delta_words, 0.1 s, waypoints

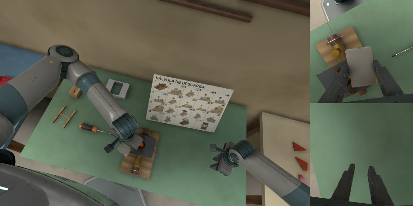R 378 889 133, 0 100 0, 48 0 88, 31. L -44 864 208, 0 100 0, -85 0 53, 55. Base. Camera 1037, 9 89 45, 100 -10 0

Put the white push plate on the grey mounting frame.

R left 1 tipaway 0 L right 60 away 12 ccw 15 close 10 B500500500
